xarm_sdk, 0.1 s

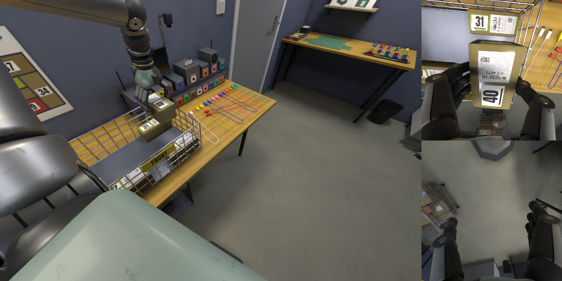R 438 -305 395, 0 0 -100, 48 88 0, 126, tips 0 -75 145, 23 74 147, 0 74 147, -23 74 147. L 472 480 254, 1 0 -100, 97 -24 0, 72, tips 0 48 145, 23 -42 147, 0 -42 146, -23 -42 146. Base. Head 29 49. Camera 122 39 615, 58 32 -75, 48 -88 0
right.set_servo_cartesian([437.7, -304.8, 394.8, 180.0, -0.2, 151.3])
right.set_gripper_position(850)
right.move_thumb(0.0, -75.3, 145.1)
right.move_index(23.0, 73.6, 146.7)
right.move_middle(0.0, 73.7, 146.7)
right.move_ring(-23.0, 73.7, 146.7)
left.set_servo_cartesian([472.1, 479.5, 253.5, 179.8, -0.3, 76.4])
left.set_gripper_position(486)
left.move_thumb(0.0, 48.0, 145.2)
left.move_index(23.0, -42.0, 146.5)
left.move_middle(0.0, -41.9, 146.4)
left.move_ring(-23.0, -41.6, 146.2)
base.move(0.0, 0.0, 0.0)
head.move(28.6, 48.7)

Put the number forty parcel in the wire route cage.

right.set_servo_cartesian([438.1, -305.1, 394.5, 179.9, -0.2, 151.3])
right.move_ring(-23.0, 73.6, 146.8)
left.set_servo_cartesian([471.8, 480.3, 233.1, 180.0, -0.1, 76.1])
left.set_gripper_position(386)
left.move_thumb(0.0, 33.4, 144.1)
left.move_index(23.0, -33.6, 145.8)
left.move_middle(0.0, -33.4, 145.5)
left.move_ring(-23.0, -33.3, 145.5)
